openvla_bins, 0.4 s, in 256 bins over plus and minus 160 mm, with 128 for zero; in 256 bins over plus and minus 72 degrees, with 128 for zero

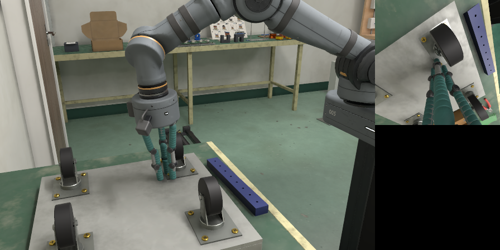R -51 114 793, 11 91 40, 86 -29 43, 20. Base. Camera 1215, -2 -93 -36

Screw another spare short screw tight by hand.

134 129 125 126 46 97 38 128 128 128
